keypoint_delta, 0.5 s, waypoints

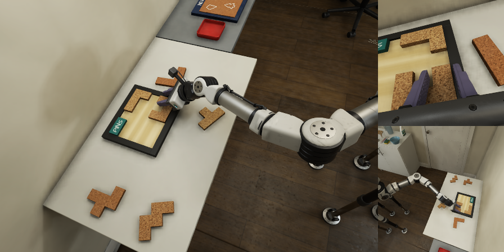R -167 750 569, -74 61 30, 37 0 93, 42. Base. Camera 1589, -8 86 50, 100 9 0

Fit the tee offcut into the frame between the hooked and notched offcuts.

R523470505501500478487500482
